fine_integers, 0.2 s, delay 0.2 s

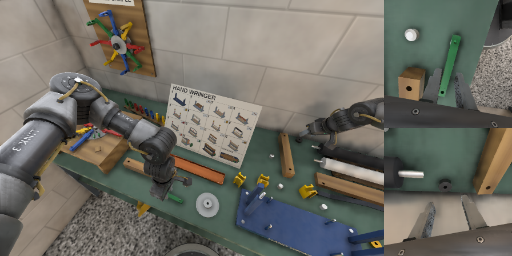R 628 -569 84, 44 -1 -90, 1 100 0, 46. L 364 96 41, 0 1 -100, -91 40 1, 24. Base. Head 0 47. Camera 130 -1 666, 68 0 -73, 0 -100 0
62828,-56942,8356,170,26872,-36,4575,36360,9615,4123,17149,-26319,-120,2375,0,0,0,-10,8217

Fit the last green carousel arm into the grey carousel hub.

62826,-56891,8394,168,26871,-41,4575,36378,9559,1393,17183,-26313,-79,2375,1,0,4,-7,8217
